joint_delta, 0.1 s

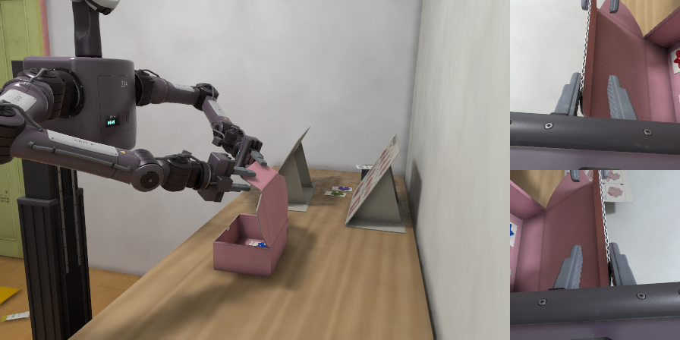R joints 72 67 -99 118 7 -1 -3, 540 -68 231, 60 77 -22, 35 0 94, 30. L joints 75 66 -103 119 8 -2 -2, 538 63 231, 60 -77 -22, -35 0 -94, 30. Torso joints 738. Base. Camera 819 -1080 503, -24 94 -23, 97 25 2

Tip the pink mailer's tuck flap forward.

R546544528499379547613500 L544546526500385550610500
